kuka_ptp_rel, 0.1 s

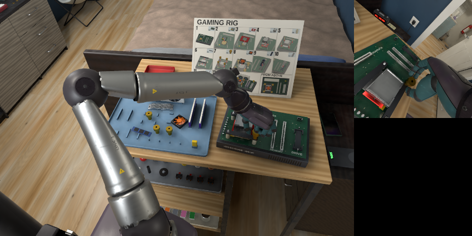R joints -46 47 -88 107 27 44 37, 465 -204 107, 0 0 -100, 16 -99 0, 31, tips 15 24 124, 24 69 125, 5 69 125, -10 40 60, -22 41 54. Torso joints 561. Base. Camera -108 -193 774, 62 28 -73, 33 -94 -8

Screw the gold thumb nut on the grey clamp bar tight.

PTP_REL {A1 -0.41, A2 -3.36, A3 0.82, A4 1.65, A5 -0.14, A6 -3.80, A7 -5.49}
GRIP(29.4)
SET_little({little_x 0.4, little_y -0.9, little_z 1.3})
